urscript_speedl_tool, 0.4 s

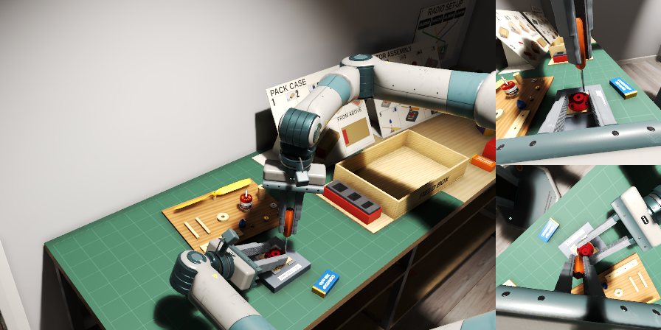R 124 704 805, 0 100 0, -99 0 11, 17. L 99 787 802, 70 37 61, 66 0 -75, 45. Base. Camera 835, 3 56 83, 100 -5 0

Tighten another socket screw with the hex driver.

speedl(in_tool([-0.001, 0.000, 0.000, 0.00, -0.01, -1.94]), a=5) # right
rq_move(255) # right
speedl(in_tool([0.000, 0.000, 0.000, 0.00, 0.00, 0.00]), a=5) # left
rq_move(166) # left
set_base([0.000, 0.000, 0.000])
